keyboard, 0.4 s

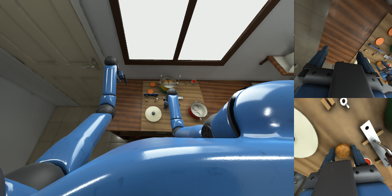R 192 862 408, 0 100 0, 52 0 86, 56. L -226 647 498, 0 100 0, 97 0 26, 94. Base. Camera 893, 0 87 49, 100 0 0

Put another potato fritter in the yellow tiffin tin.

R> x15
